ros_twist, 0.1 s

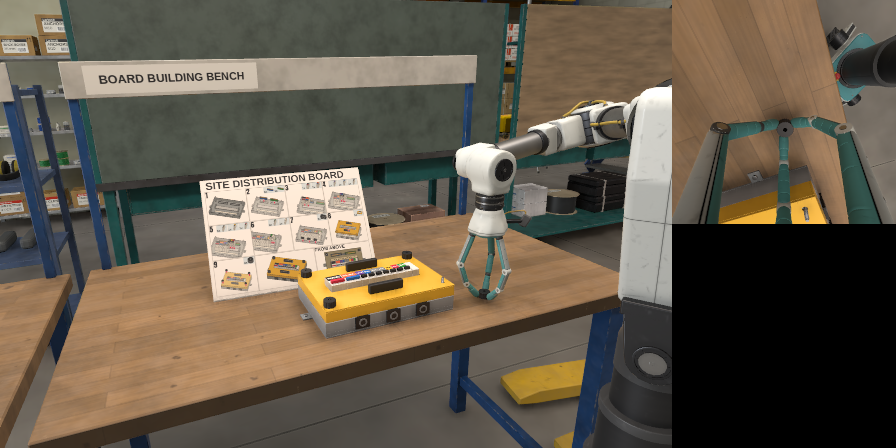R 344 -204 20, -1 0 -100, -18 98 0, 18, tips 0 -15 198, 15 9 199, -13 7 199. Base. Camera -21 723 497, 63 -72 -30, -76 -65 -3

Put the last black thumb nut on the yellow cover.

twist: {linear: {x: 0.018, y: 0.026, z: 0.083}, angular: {x: 0.01, y: 0.00, z: 1.17}}
gripper: {position: 0.004}
thumb: {thumb_x: 0.000, thumb_y: 0.000, thumb_z: 0.000}
index: {index_x: 0.000, index_y: 0.000, index_z: 0.000}
middle: {middle_x: 0.000, middle_y: 0.000, middle_z: 0.000}
cmd_vel: {linear: {x: 0.000, y: 0.000}, angular: {z: 0.00}}
